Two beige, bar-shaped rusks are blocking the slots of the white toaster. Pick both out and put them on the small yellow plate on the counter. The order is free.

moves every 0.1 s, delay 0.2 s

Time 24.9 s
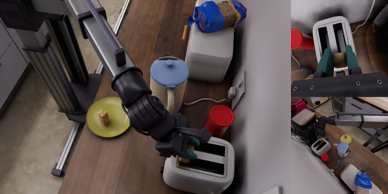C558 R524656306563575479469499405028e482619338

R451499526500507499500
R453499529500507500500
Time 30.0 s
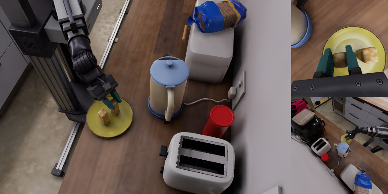C558 R469700365549576456434500425036e437664410

hold
hold
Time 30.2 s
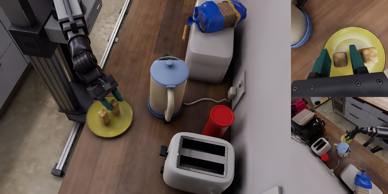C558 R469701365549576457434500425042e437664410

hold
R500499500
R500494500e500494500
R500486500e500486500
R500477500e500479501
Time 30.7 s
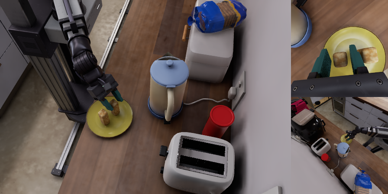C558 R469700365549576457434500425042e437663410

R500471500e499476501
R500468500e498475502
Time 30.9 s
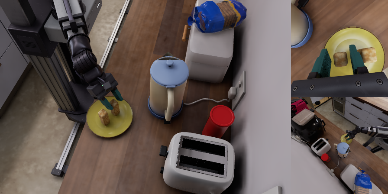C558 R469697365549576456434500425042e437659410

R500469500e498475502
R500472500e500476500
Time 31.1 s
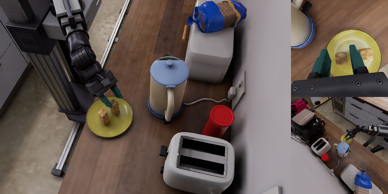C558 R469692365550575456434500425042e437654410

R500472500e500475500
R500470500e500475500
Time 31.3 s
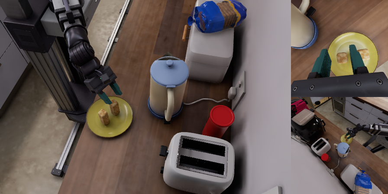C558 R469688365550574456434500425042e436652410

R500470500e499475501
R500471500e500476500
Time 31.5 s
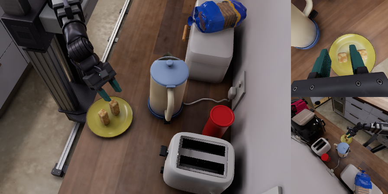C558 R469682365550575456434500425042e436644410

R500474500e501476499
R500479500e502476498
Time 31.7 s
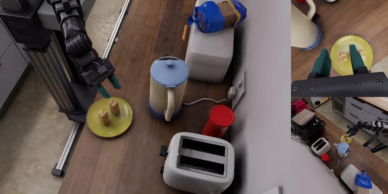C558 R469676365550574455434500425042e436639410

R500486500e502484498
hold
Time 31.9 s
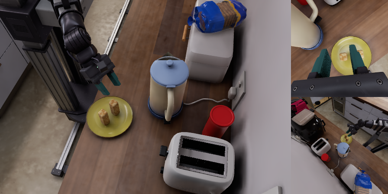C558 R469673365550575456434500425042e437636410

hold
hold
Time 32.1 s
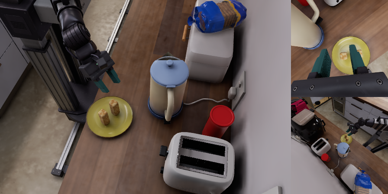C558 R469669365549576457434500425042e437632410

hold
hold
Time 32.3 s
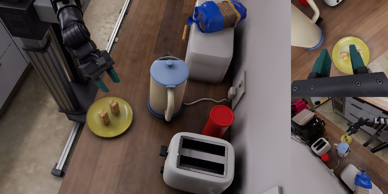C558 R469669365549576457434500425042e437632410

hold
hold
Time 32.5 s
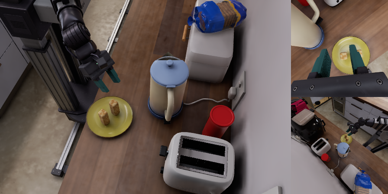C558 R469669365549576457434500425042e437632410

hold
hold
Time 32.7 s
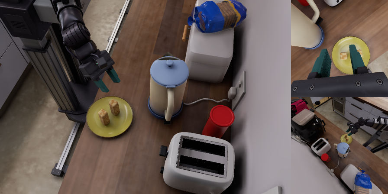C558 R469669365549576457434500425042e437632410

hold
hold
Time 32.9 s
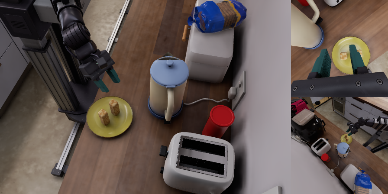C558 R469669365549576457434500425042e437632410

hold
hold
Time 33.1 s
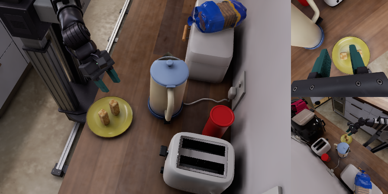C558 R469669365549576457434500425042e437632410

done
